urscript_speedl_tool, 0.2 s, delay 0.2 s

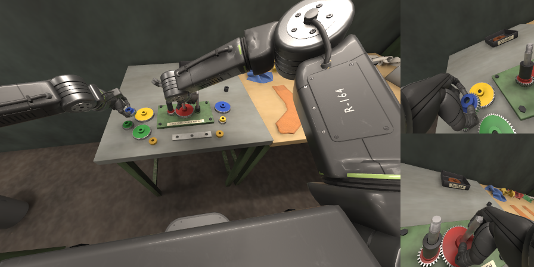R -70 388 445, -24 95 17, 56 0 83, 21, tips 14 15 91, 14 62 92, 5 37 54, -9 35 48, -19 35 44. L -273 368 378, 28 96 9, 32 0 -95, 12, tips 15 -22 91, 15 -55 92, 6 -38 53, -9 -36 47, -18 -35 43. Base. Camera 453, 0 80 59, 100 0 0

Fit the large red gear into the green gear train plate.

speedl(in_tool([-0.061, 0.113, -0.143, 0.11, 0.00, -0.36]), a=5) # right
rq_move(182) # right
set_thumb([0.000, 0.000, 0.000]) # right
set_index([0.000, 0.000, 0.000]) # right
set_middle([0.000, 0.001, 0.008]) # right
set_ring([0.000, 0.000, 0.000]) # right
set_little([0.000, 0.005, -0.005]) # right
speedl(in_tool([0.187, 0.020, -0.046, 0.20, -0.03, -0.59]), a=5) # left
rq_move(255) # left
set_thumb([0.000, 0.000, 0.000]) # left
set_index([0.000, 0.000, 0.000]) # left
set_middle([0.000, 0.000, 0.000]) # left
set_ring([0.000, 0.000, 0.000]) # left
set_little([0.000, 0.000, 0.000]) # left
set_base([0.000, 0.000, 0.00])
